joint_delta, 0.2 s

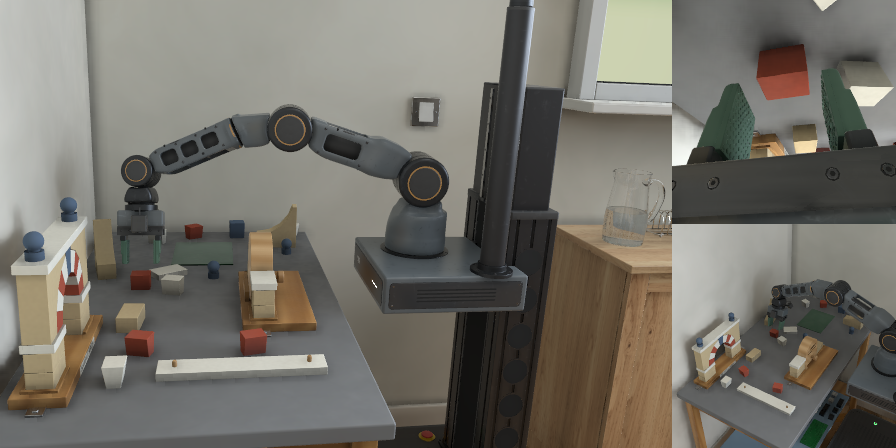R joints 5 64 51 16 67 78, 675 -10 65, 0 26 -97, -100 0 0, 54. Torso joints 466. Base. Camera 504 1375 510, -18 -95 -25, -98 17 5

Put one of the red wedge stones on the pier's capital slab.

R498520499503481495500 B500500500
